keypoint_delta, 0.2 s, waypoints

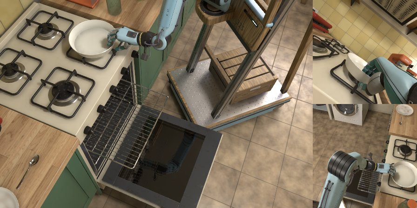R -184 1056 938, -62 77 17, -74 -64 21, 27, tips 15 26 124, 21 68 125, 4 68 125, -12 69 122, -28 70 109. Camera 2012, 1 86 51, 100 -1 0

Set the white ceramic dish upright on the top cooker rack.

R499502500503503499497497501t500499500i500500500m500499500r500500500l500500500
